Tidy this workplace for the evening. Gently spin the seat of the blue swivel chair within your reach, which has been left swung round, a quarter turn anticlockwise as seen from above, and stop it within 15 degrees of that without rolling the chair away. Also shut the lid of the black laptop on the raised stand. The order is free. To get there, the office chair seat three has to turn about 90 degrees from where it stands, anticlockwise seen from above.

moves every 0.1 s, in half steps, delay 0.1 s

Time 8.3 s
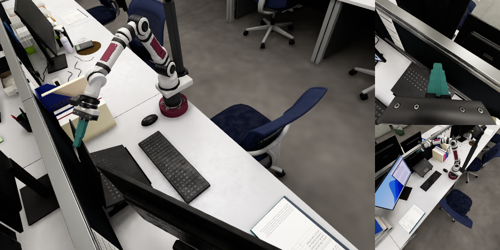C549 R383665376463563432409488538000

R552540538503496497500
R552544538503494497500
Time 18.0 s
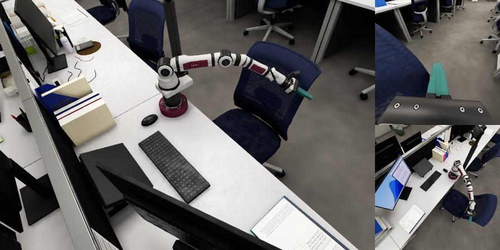C549 R643737485582548470459513410000

R469488464501506509500
R461476458500506511540
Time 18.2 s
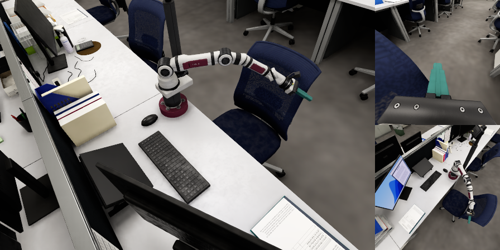C549 R641736481580550468457512410000

R449464460500506511540
R439456465501508513540
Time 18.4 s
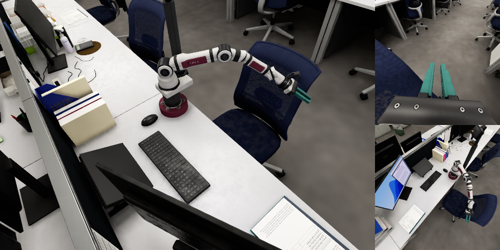C549 R638734478578553467456510411015

R431450473501506513540
R427450478500504511536
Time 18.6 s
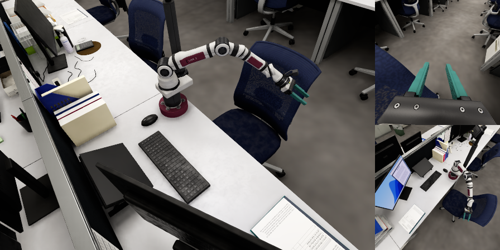C549 R631729474575556465453509412044

R429452485500504511500
R433458490500504511500
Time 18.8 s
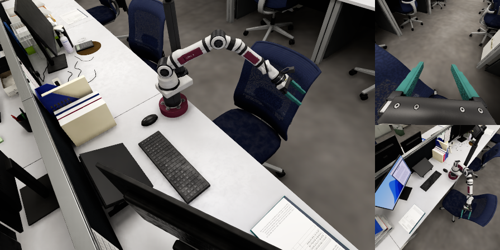C549 R622722471572559464452507413079

R445470493501504509500
R461482495
